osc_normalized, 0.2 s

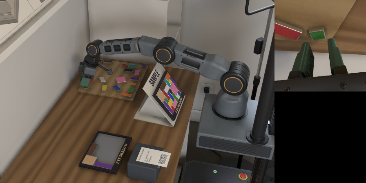R 758 -28 48, 32 14 -94, -40 92 0, 27. Base. Camera 110 1479 1111, 20 -80 -57, -97 -25 1

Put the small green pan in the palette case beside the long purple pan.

[0.014, 0.001, 0.000, -0.001, -0.010, -0.004, 0.42, 0.000, 0.000, 0.000]
